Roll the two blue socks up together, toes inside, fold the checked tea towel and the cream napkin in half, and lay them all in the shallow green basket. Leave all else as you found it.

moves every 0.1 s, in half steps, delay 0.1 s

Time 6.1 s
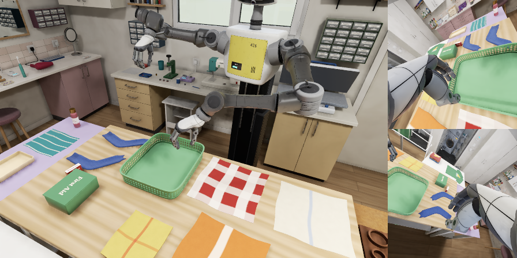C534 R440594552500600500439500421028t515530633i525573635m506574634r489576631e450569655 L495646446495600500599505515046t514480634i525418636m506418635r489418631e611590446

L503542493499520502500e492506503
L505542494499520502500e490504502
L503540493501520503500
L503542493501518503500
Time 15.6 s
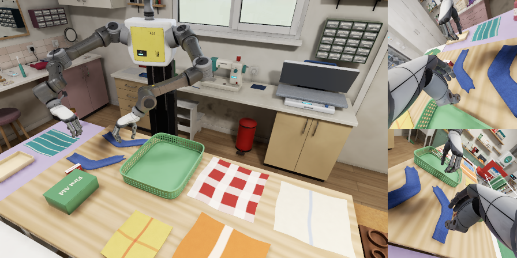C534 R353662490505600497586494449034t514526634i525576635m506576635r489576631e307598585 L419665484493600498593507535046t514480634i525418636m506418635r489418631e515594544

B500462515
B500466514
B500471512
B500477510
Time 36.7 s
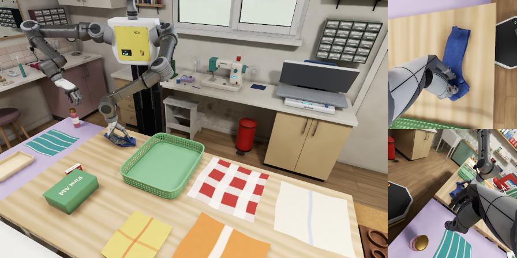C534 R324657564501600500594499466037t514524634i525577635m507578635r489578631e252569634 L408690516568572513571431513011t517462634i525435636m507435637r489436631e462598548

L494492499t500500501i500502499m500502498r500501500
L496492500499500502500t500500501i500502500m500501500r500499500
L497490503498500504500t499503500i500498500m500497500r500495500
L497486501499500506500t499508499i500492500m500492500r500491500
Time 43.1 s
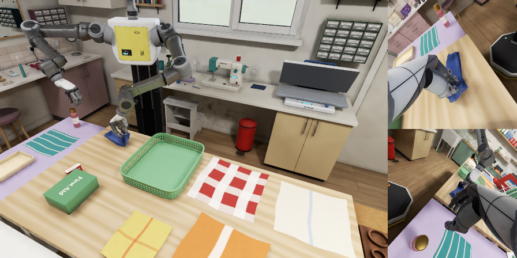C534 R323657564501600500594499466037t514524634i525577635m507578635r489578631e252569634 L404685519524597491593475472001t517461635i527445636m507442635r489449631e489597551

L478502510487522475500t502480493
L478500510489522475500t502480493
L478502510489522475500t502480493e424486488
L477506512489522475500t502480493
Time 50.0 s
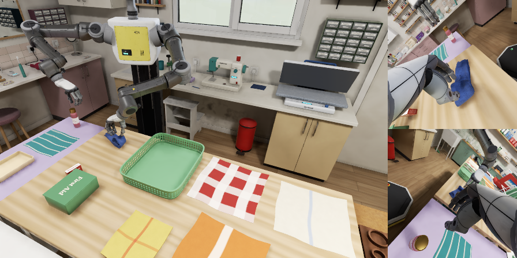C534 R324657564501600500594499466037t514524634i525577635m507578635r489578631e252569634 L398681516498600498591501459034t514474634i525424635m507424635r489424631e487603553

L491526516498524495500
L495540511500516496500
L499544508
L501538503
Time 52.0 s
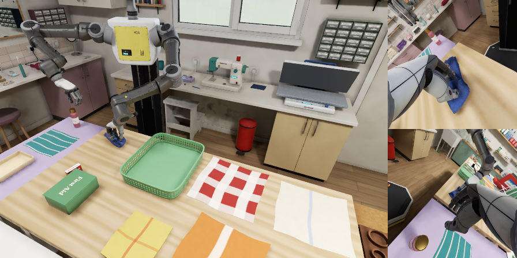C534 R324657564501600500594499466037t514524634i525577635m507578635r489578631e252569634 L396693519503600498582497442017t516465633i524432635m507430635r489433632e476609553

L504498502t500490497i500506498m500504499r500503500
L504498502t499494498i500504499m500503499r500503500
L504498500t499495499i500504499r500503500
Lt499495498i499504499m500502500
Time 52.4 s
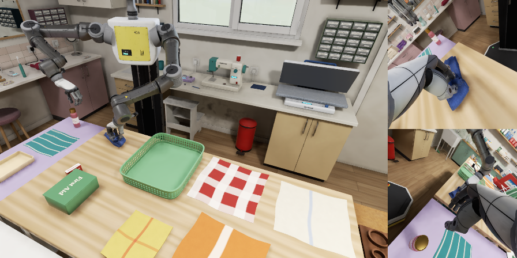C534 R324657564501600500594499466037t514524634i525577635m507578635r489578631e252569634 L396693518503600498582497442004t518456631i524437633m507435634r489435632e476609553

L504498502t499494498i499505499m500503500r500502500
L504498502t500494498
L504498500t500493498i500506499
L504498500t500493498m500502500r500501500
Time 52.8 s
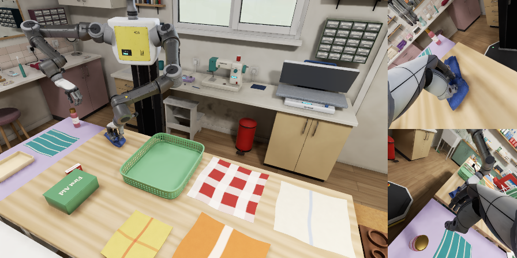C534 R324657564501600500594499466037t514524634i525577635m507578635r489578631e252569634 L396693518503600498582497442003t518456631i524437634m507436634r489438632e476609553

Lt500492497i499506498m500503499r500502500
L504498502t500492497i499507498
L506488501498496499500t500491497m500503499r500502500
L507470499498488499500t500491497
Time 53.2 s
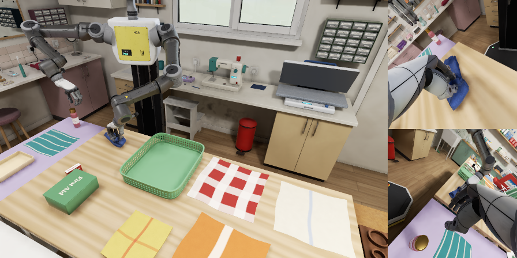C534 R323657564501600500594499466037t514524634i525577635m507578635r489578631e252569634 L397693518503600498582497442002t518456632i524438634m507437634r489439632e476609553

L510458498498478499500t500491497m499503499
L511454496499474497500t500490497m499504499r500501500e530464492
L514458493499472497500t500490497i499507498e529466493
L515462491497472497500t500490497
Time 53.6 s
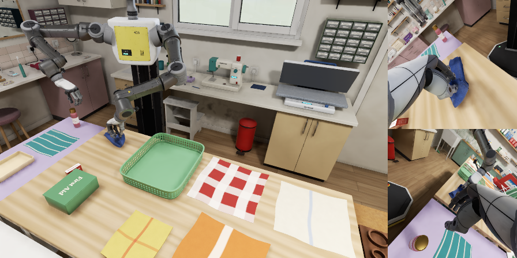C534 R324657564501600500594499466037t514524634i525577635m507578635r489578631e252569634 L399685517505600497589495454002t518456632i525438635m506438634r489440632e483603552

L515472491499476497500t500490496i499508497r500501500
L512476492499482497500t500489496m500504499
L508484497498488499500t500489496i499509497r500501500
Lt500489496
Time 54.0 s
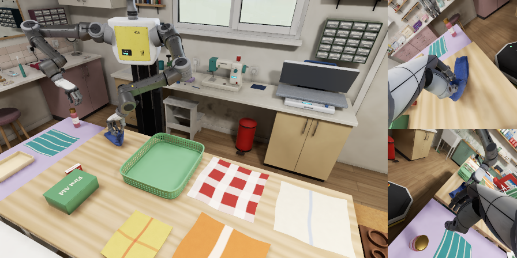C534 R324657564501600500594499466037t514524634i525577635m507578635r489578631e252569634 L401679514508600498595492471001t518456632i525438635m506438634r489442632e489598552

Lt501489496r500501500
Lt501488496
Lt501488496
Lt501488496m500504498
L504498502t501488495r500501500
L505498502t501488495i498509497
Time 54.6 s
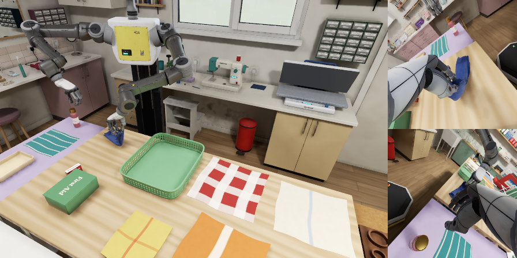C534 R324657564501600500594499466037t514524634i525577635m507578635r489578631e252569634 L402678514508600497596492473001t518456633i525438635m506439635r489443632e490598552

Lt501488496
Lt501488496
L502498501501500498500t501488496
Lt501488496m500505499
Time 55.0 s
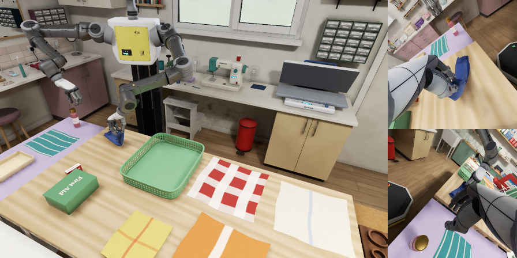C534 R324657564501600500594499466037t514524634i525577635m507578635r489578631e252569634 L402678514508600497596492473001t518456633i525438635m506439635r489443632e491598552

L500498504t501488495
L490496513496510494500t501487495m500505498r500501500
L479492523495518487500t501487495i498510497
L468490532493524481500t501487495
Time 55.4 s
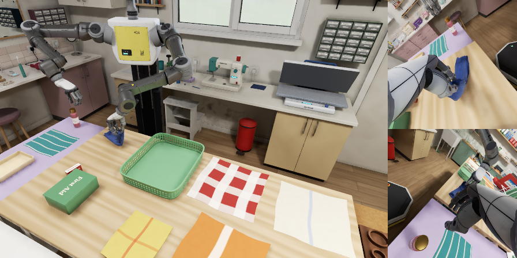C534 R324657564501600500594499466037t514524634i525577635m507578635r489578631e252569634 L401678515510599496595489470001t518456633i525438635m506439635r489444632e489597551

L465490533491526481500t501487495
L472500529490522478500t501487495i499510496m500505498
L478512525487516475500t501486495
L479520521486514474500t501486495
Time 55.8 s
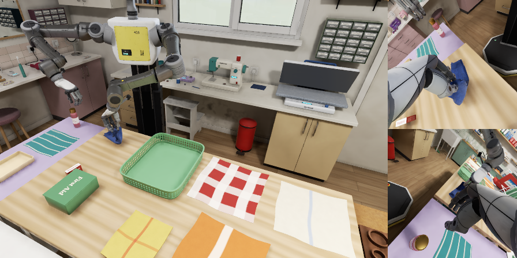C534 R323657564501600500594499466037t514524634i525577635m507578635r489578631e252569634 L394678521526596486584471455001t517456633i525439635m506440635r489444632e475593547

L480524520484514473500t501486495e428492494
L482526520482512472500t501486495
L480530520481510474500t501486495
L482532520483510475500t501486495
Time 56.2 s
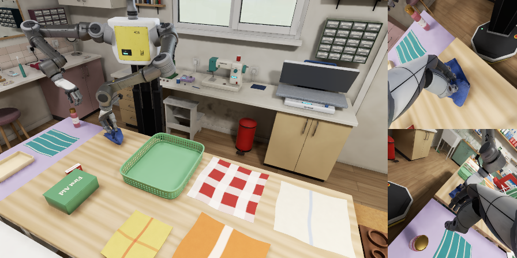C534 R324657564501600500594499466037t514524634i525577635m507578635r489578631e252569634 L391682524541587474573451452001t517457633i525440635m506440635r489444632e464592546

L485532519482508477500t501486495r500501500
L487526518485506480500t501486495
L491518516489506486500t501486495
L493508510t500491497i499505498m500501499r500496500
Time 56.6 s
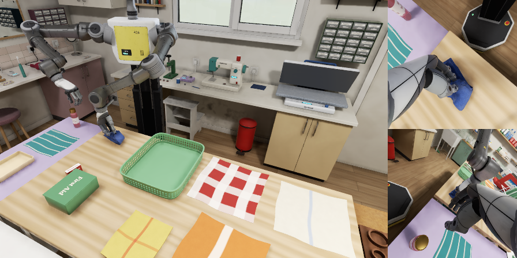C534 R323657564501600500594499466037t514524634i525577635m507578635r489578631e252569634 L387689527555574460559432456001t517457634i525440635m506440635r489445632e448595549

L494498508t499502499i500497499m500495500r500492500
L497494507500500500500t498510500i500492500m500491500r500486500
L497492507t498511501i500492501m500492501
L497492507t498509501i500494501
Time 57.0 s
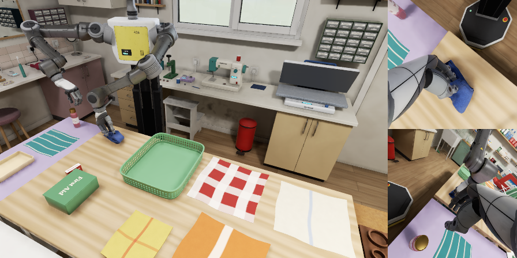C534 R324657564501600500594499466037t514524634i525577635m507578635r489578631e252569634 L385690528555572458557431456007t517460633i525436634m506436635r489437632e447595549

L495492506t499503500i500498500
L495492506501500503500t499504500i500497500m500497500r500496500
L498490505t499506500i500494500m500493500r500493500
L500486504503500503500t498509500i500491500m500491500r500490500
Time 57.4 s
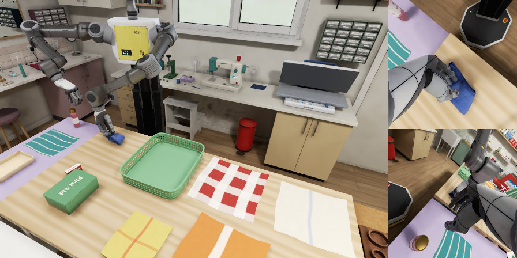C534 R323657564501600500594499466037t514524634i525577635m507578635r489578631e252569634 L384688530555572459557431456021t516468634i525431635m506430636r489430632e446595549

L500484504504500506500t498511500i500489500m500489500r500490500
L501482503506500507500t499509500i500491500m500491500r500492500
L502480501506500507500
L501480503505500509500
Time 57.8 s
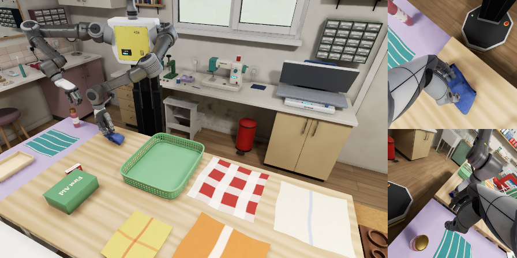C534 R323657564501600500594499466037t514524634i525577635m507578635r489578631e252569634 L383685530552576461560435454045t514480634i525419635m506418636r489418632e449593548

L501482503505500509500
L502482501507498508500
L504480500507498510500
L505480498508498512500e518492495
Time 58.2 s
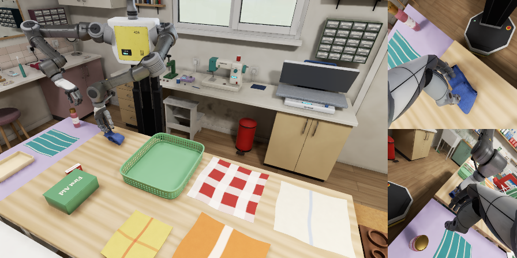C534 R324657564501600500594499466037t514524634i525577635m507578635r489578631e252569634 L383681530547581465565442451049t513482634i525416635m506416636r489416632e454591547

L507480494509496513500
L514482484510488518500
L520486474509484524500
L526488468510480526500
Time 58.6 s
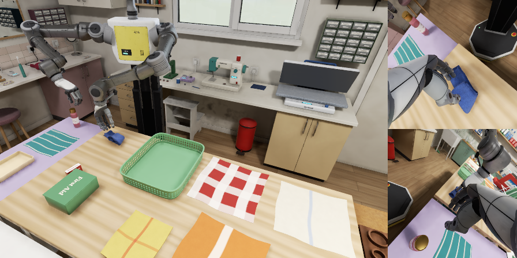C534 R323657564501600500594499466037t514524634i525577635m507578635r489578631e252569634 L384678528538588473574453452049t513482634i525416635m506416636r489416632e464591546

L526490466510478526500
L526492466510478526500
L525492463510478526500
L527494464510478526500
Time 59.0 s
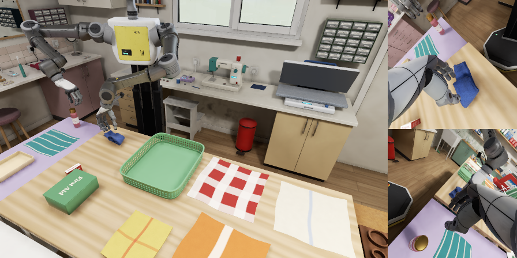C534 R324657564501600500594499466037t514524634i525577635m507578635r489578631e252569634 L389676520523596485589473462049t513482634i525416635m506416636r489416632e477594548

L529494465510478526500
L528494467510478526500
L526492466510478526500
L526494466510480526500
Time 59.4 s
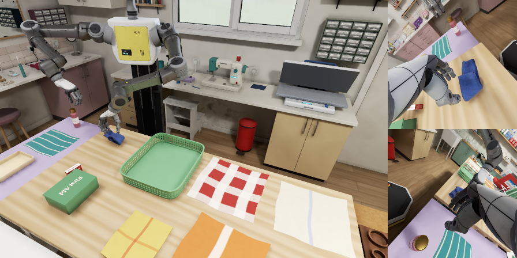C534 R324657564501600500594499466037t514524634i525577635m507578635r489578631e252569634 L394675513505600495597494477049t513482634i525416635m506416636r489416632e487599552

L525494470509480524500
L520496476507484519500
L517496481504488515500e512512508
L510496492502494510500
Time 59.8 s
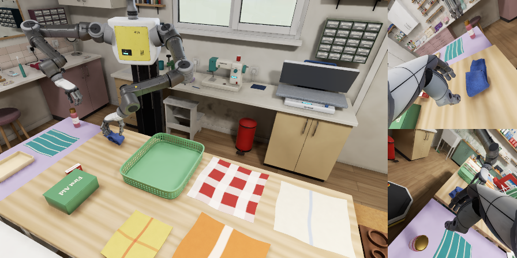C534 R324657564501600500594499466037t514524634i525577635m507578635r489578631e252569634 L397675506489599501599511490049t513482634i525416635m506416636r489416632e493603555

L504498500501498503500
L501500503
hold
L502500505
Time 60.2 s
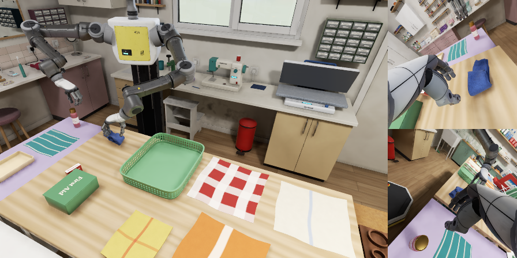C534 R323657564501600500594499466037t514524634i525577635m507578635r489578631e252569634 L398674505486599502599514492049t513482634i525416635m506416636r489416632e493603555

L504512521501508507500
L506528540502516516500
L506538549504518521500
L507544552504520521500
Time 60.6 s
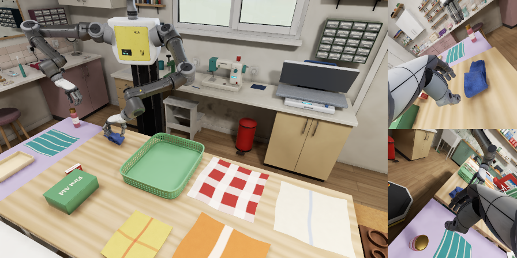C534 R323657564501600500594499466037t514524634i525577635m507578635r489578631e252569634 L398679511479598504597521485049t513482634i525416635m506416636r489416632e495611559

L505548546503518519500
L503550537502514514500
L503548523503508508500
L503542508t501497500i500502500m500502500r500502500e476522505
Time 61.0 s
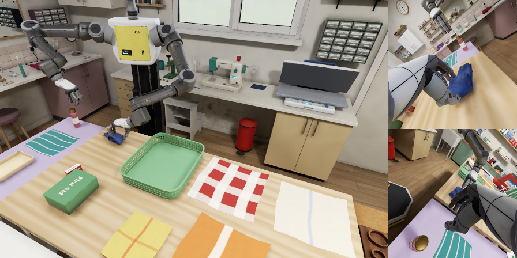C534 R324657564501600500594499466037t514524634i525577635m507578635r489578631e252569634 L398688519468594508591533474049t513482634i525416635m506416636r489416632e495620564

L501524503500502500500t501494500i500505500m500506500r500506500
L499506502t501494500
L498502504500500500500i500505500m500506500r500506500
L498502504t500497500i500505500m500506500r500506500
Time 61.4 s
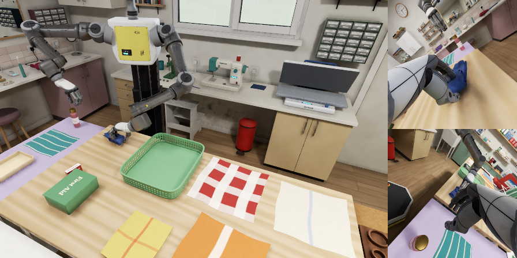C534 R324657564501600500594499466037t514524634i525577635m507578635r489578631e252569634 L398694520467594509590534473039t514476634i525421635m506421636r489422632e492623564

L498500504t500497500i500505500m500506499r500506500
L498502504i500505500m500506499r500506500
L498502504t500497500i500505500m500506500r500506500
L498500504t500497500i500505500r500506500
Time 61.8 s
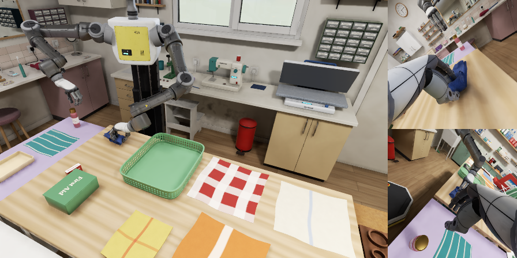C534 R324657564501600500594499466037t514524634i525577635m507578635r489578631e252569634 L397694520467594510590534473030t515473634i525427636m506428635r489429632e491623564

L498502504t500497500i500506500m500505500r500506500
L498502504t501496501i500506500m500506500r500506499
L498502504i500506500m500506500r500506499
L498502504t501496500i500507499m500506499r500506500
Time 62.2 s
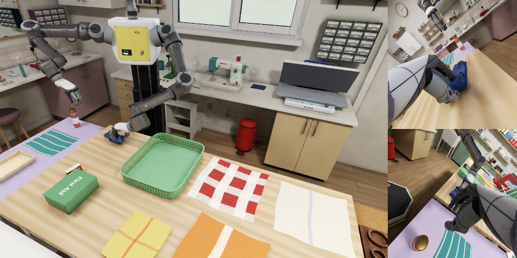C534 R324657564501600500594499466037t514524634i525577635m507578635r489578631e252569634 L396694521467594510590534473022t515470634i525432636m506432636r489435632e491624564

L498502504t501494499i500507499m500507499r500505500
L498504504t501493499i499507499r500505500
L499504502t501494500i499506500m500506500r500506500
L501504503t501494500i499506500m500501500r500505500
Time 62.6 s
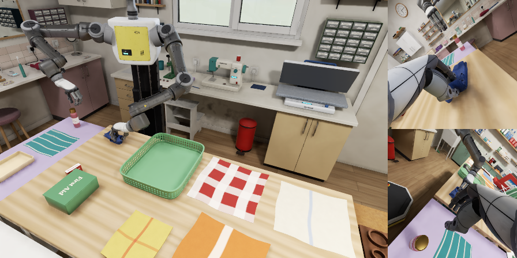C534 R323657564501600500594499466037t514524634i525577635m507578635r489578631e252569634 L395694521467594510590534473013t516467634i526438636m507437636r489442632e490624564

L501504503t500498499i500507499r500506500
L501506503i500509498m500500499
L498506504t501492498i499505498m500502499r500501499
L498504504499500497500t502485497i498508497m500504499
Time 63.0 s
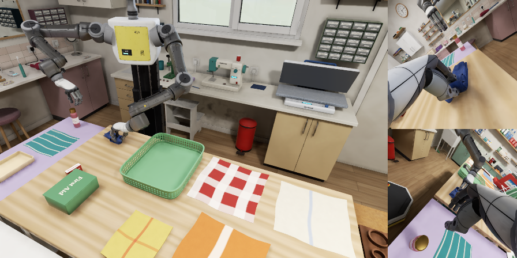C534 R324657564501600500594499466037t514524634i525577635m507578635r489578631e252569634 L395694521467594509590534473012t515468635i526441637m507438635r489447632e490624564

L494494508496504489500t502478495i497510496m500505499
L489480510491510481500t503477493i497512495m500505498
L483468512490514474500t502479493m499505498
L483460514489516471500t502480493i497513495m499506497r500501500e475438458
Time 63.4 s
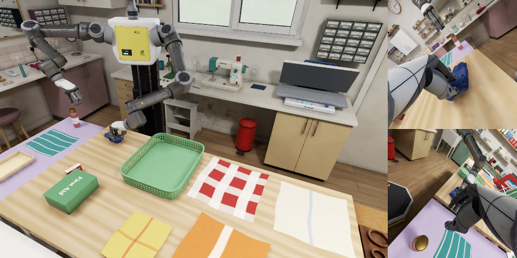C534 R324657564501600500594499466037t514524634i525577635m507578635r489578631e252569634 L393692522477597507591524467006t516463635i526442636m507440635r489446631e488617560

L482458516487516470500t502480494
L484460517487514470500t502480494m500506498
L484464517486514472500t502480493
L482468516486516472500t502479493r500501500
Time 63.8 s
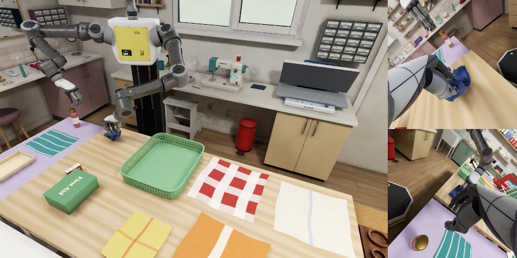C534 R323657564501600500594499466037t514524634i525577635m507578635r489578631e252569634 L390685524497600501590503457006t516463635i526442636m506440635r489447631e484607554

L479480517484516473500t502479493r500502500
L478492521481514474500t502479493
L479498521481514474500t502479493
L479500523481516474500t502479493
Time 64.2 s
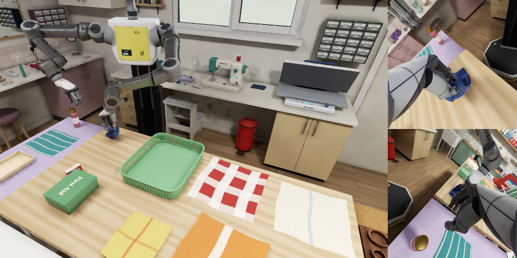C534 R323657564501600500594499466037t514524634i525577635m507578635r489578631e252569634 L386681527517598488583479449006t516463635i526442636m506440635r489448632e474599549

L477502522481516474500t502479493
L477502522481514474500t502479493e427478496
L477504522480514476500t502479493e426480499
L479508523480516476500t502479493
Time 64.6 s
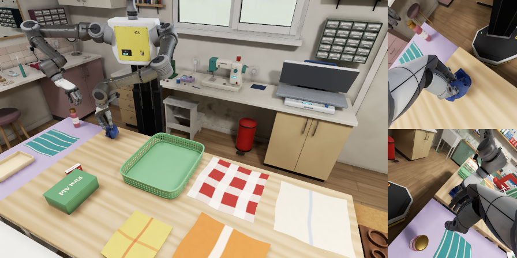C534 R323657564501600500594499466037t514524634i525577635m507578635r489578631e252569634 L381681531535588470569453444006t516463635i526442636m506441635r489448632e457593547

L479522523480516476500t502479493
L479532523481514478500t502479493
L482530520483512484500t502479493m500506498
L489524515487508490500t502479493
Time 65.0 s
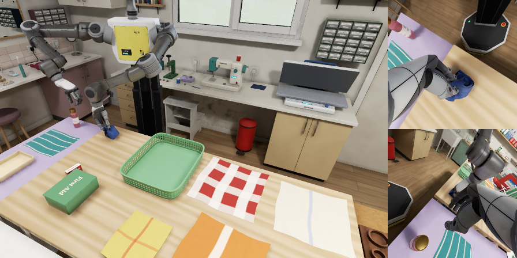C534 R323657564501600500594499466037t514524634i525577635m507578635r489578631e252569634 L376686535546576454553435445005t516463635i526442636m506441635r489449632e442595550

L496514509492504494500t502479493
R504498502 Lt502479493i497513496
Lt502479492
Lt502478493
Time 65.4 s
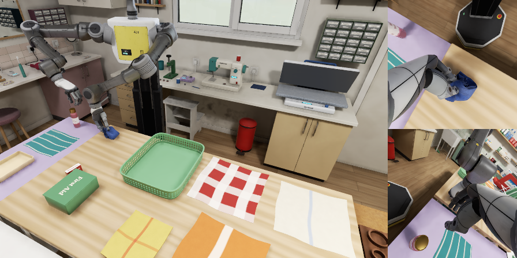C534 R323657564501600500594499466037t514524634i525577635m507578635r489578631e252569634 L375689536547572449549430447005t516463635i526442636m507441636r489449632e439596551

Lt502478493i497514495m499506497
L501498503t502479493i497513495
L499496506t502484495i498507497m500502498r500496500
L499494508t500495497i499495499m500495499r500489500
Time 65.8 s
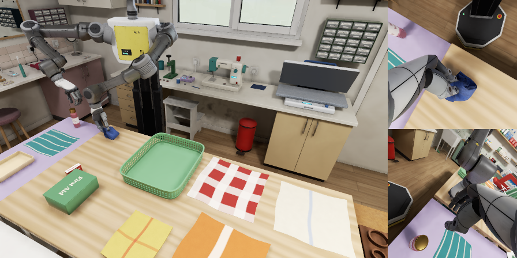C534 R323657564501600500594499466037t514524634i525577635m507578635r489578631e252569634 L375689536547572449549430447005t516464635i526444636m506441636r489449632e439596551

L497494507t500502499i499487501m500491500r500485500
L497494507t499504499i499493498m500491500r500489500
L497492507t499505500i499490498m500493500r500492500
L497492507502500501500i499495499m500498500
